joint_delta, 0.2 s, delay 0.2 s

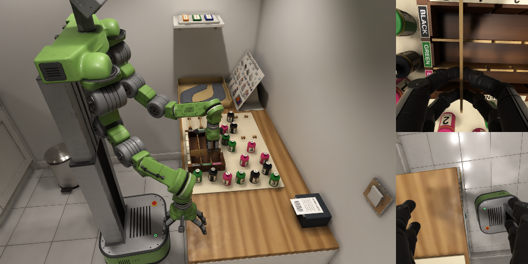R joints 55 -23 83 49 124 142 -101, 312 -525 133, 0 0 -100, -98 17 0, 126, tips 18 -74 147, 18 74 147, -18 74 147, -18 -74 147. L joints -35 25 24 61 124 143 65, 508 -99 102, 0 0 -100, 7 100 0, 0, tips 18 6 146, 18 -8 146, -18 -7 147, -18 7 146. Torso joints 794. Base. Camera 277 -1020 992, 13 76 -63, 99 -17 0

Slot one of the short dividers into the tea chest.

Ri500500500m500500500 L489468511539495482500501t500479488i500529482m500532479r500469480 B500500500
